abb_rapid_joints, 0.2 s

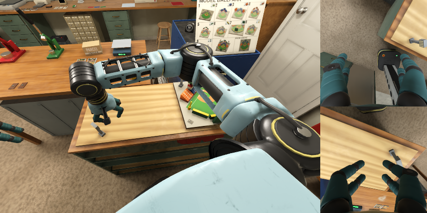R joints 89 19 -88 100 78 -91 -5, 460 -9 163, 19 -2 -98, 9 100 -1, 38, tips 19 -27 131, 19 27 131, -19 27 131, -19 -27 131. L joints 72 58 -50 101 -95 115 -51, 467 308 247, 0 0 -100, 0 -100 0, 112, tips 19 66 131, 19 -66 131, -19 -66 131, -19 66 131. Torso joints 687. Base. Head -32 53. Camera 117 -38 579, 51 -32 -80, -53 -85 0
T_ROB_R: MoveAbsJ [89.0,19.4,-88.0,100.2,78.1,-91.2,-4.6], vmax, fine, tool0;
T_ROB_R: g_MoveTo 38.4;
T_ROB_R: Set_thumb [18.5,-27.3,131.4];
T_ROB_R: Set_index [18.6,27.3,131.1];
T_ROB_R: Set_middle [-18.6,27.3,131.0];
T_ROB_R: Set_ring [-18.6,-27.4,131.1];
T_ROB_L: MoveAbsJ [71.8,58.2,-50.3,101.4,-95.3,115.2,-51.3], vmax, fine, tool0;
T_ROB_L: g_MoveTo 111.7;
T_ROB_L: Set_thumb [18.6,66.1,131.0];
T_ROB_L: Set_index [18.6,-66.1,131.0];
T_ROB_L: Set_middle [-18.6,-66.1,131.0];
T_ROB_L: Set_ring [-18.6,66.1,131.0];
Set_torso [687.2];
Set_base [0.0,0.0,0.0];
Set_head [-32.1,52.6];

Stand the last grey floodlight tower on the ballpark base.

T_ROB_R: MoveAbsJ [87.5,8.3,-88.7,84.7,76.7,-84.9,-27.9], vmax, fine, tool0;
T_ROB_R: g_MoveTo 39.2;
T_ROB_R: Set_index [18.6,27.6,131.2];
T_ROB_R: Set_middle [-18.6,27.0,131.0];
T_ROB_R: Set_ring [-18.6,-27.0,131.1];
T_ROB_L: MoveAbsJ [71.8,58.2,-50.3,101.4,-95.2,115.2,-51.3], vmax, fine, tool0;
Set_base [0.0,-0.1,0.0];
Set_head [-32.0,52.6];
